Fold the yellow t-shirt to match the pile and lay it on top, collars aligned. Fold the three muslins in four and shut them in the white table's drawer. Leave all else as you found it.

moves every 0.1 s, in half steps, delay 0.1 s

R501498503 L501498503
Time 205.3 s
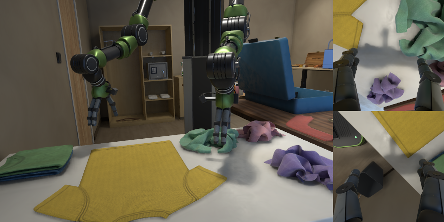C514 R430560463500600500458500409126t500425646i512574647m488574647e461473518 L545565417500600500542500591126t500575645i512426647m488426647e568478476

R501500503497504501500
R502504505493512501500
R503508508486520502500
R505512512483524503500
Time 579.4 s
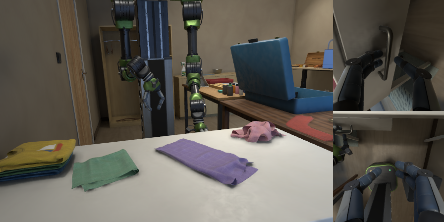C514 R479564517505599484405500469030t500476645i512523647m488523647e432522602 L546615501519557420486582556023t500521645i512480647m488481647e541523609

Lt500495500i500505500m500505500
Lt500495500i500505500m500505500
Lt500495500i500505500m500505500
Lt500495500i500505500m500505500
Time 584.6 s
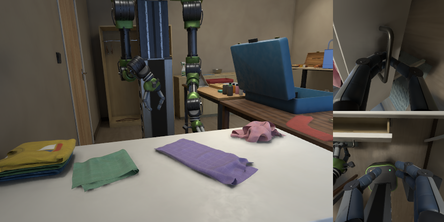C514 R479564517505599484405500469030t500476645i512523647m488523647e432522602 L543616515519558420486582556000t500503642i512498644m488498645e542523622

L494494517
L494494517
L495494515
L495494515
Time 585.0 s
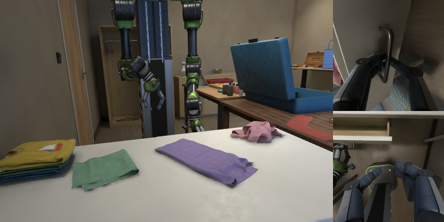C514 R479564517505599484405500469030t500476645i512523647m488523647e432522602 L542616518519558421486582556000t500503642i512498644m488498645e543523625

L495494515
L494494517
L494494517
L494494517
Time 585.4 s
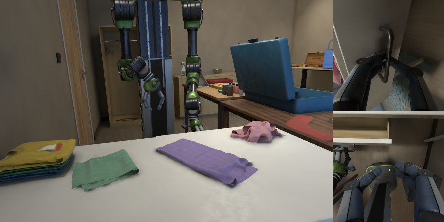C514 R479564517505599484405500469030t500476645i512523647m488523647e432522602 L542616520519558420486582556000t500503642i512498644m488498645e543523627

L495494515
L495494515
L494494517
L494494517
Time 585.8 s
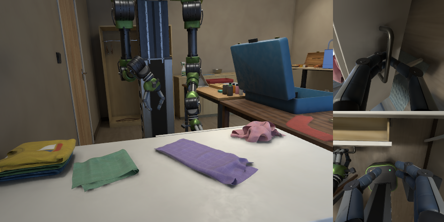C514 R479564517505599484405500469030t500476645i512523647m488523647e432522602 L541616523519558420486582556000t500503642i512498644m488498645e543523629

L494494517
L495494515
L495494515
L495494515
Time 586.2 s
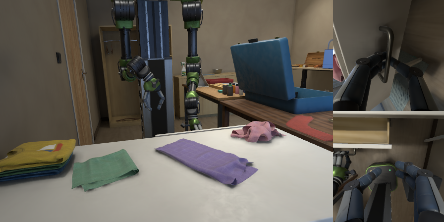C514 R479564517505599484405500469030t500476645i512523647m488523647e432522602 L541616525519558420486582556000t500503642i512498644m488498645e544523631

L494494517
L494494517
L494494517
L494494517
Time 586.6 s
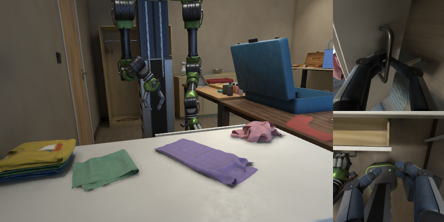C514 R479564517505599484405500469030t500476645i512523647m488523647e432522602 L540616528519558420486582556000t500503642i512498644m488498645e544523634

L494494517
L495494515
L495494515
L495494515
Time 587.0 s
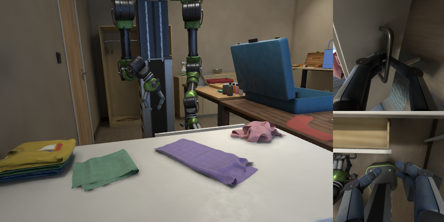C514 R479564517505599484405500469030t500476645i512523647m488523647e432522602 L540616530519558420486582556000t500503642i512498644m488498645e545522636

L494494517
L494494517
L494494517
L494494517
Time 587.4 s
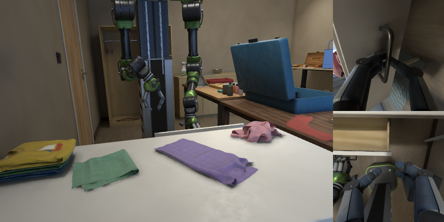C514 R479564517505599484405500469030t500476645i512523647m488523647e432522602 L539616533519558420486582556000t500503642i512498644m488498645e546522638

L495494515
L493494514
L493494514
L494494517
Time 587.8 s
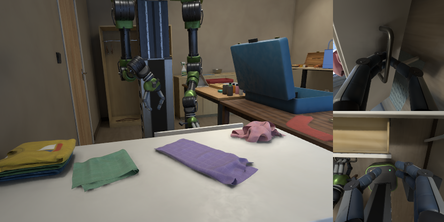C514 R479564517505599484405500469030t500476645i512523647m488523647e432522602 L538616535519558420486582556000t500503642i512498644m488498645e546522639

L494494517
L494494517
L494494517
L495494515
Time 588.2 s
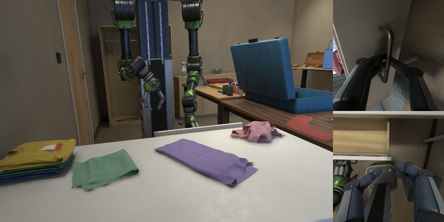C514 R479564517505599484405500469030t500476645i512523647m488523647e432522602 L538616537519558420486582556000t500503642i512498644m488498645e547521641

L495494515
L495494515
L494494517
L494494517
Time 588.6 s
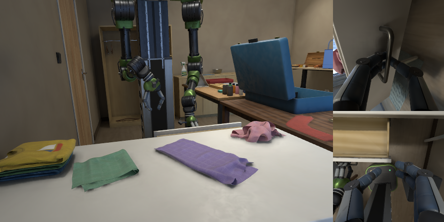C514 R479564517505599484405500469030t500476645i512523647m488523647e432522602 L537616540519558420486582556000t500503642i512498644m488498645e548521643

L494494517
L495494515
L493494514
L493494514
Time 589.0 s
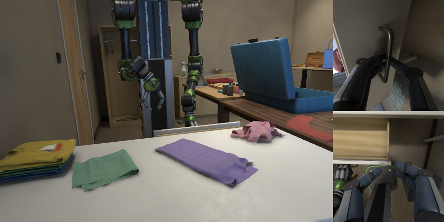C514 R479564517505599484405500469030t500476645i512523647m488523647e432522602 L537616542519558420486582556000t500503642i512498644m488498645e549520645

L494494517
L494494517
L494494517
L495494515
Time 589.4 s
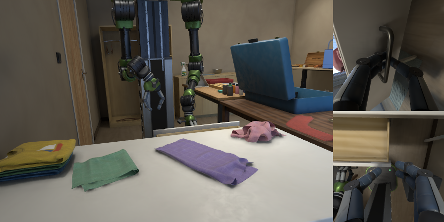C514 R479564517505599484405500469030t500476645i512523647m488523647e432522602 L536616545519558420486582556000t500503642i512498644m488498645e551520646

L495494515
L495494515
L494494517
L494494517
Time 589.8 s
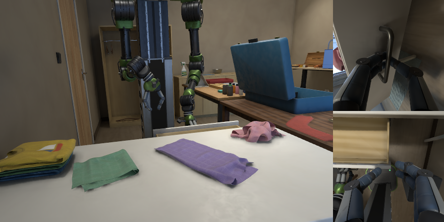C514 R479564517505599484405500469030t500476645i512523647m488523647e432522602 L536616547519558420486582556000t500503642i512498644m488498645e552519647

L494494517
L494494517
L493494514
L493494514
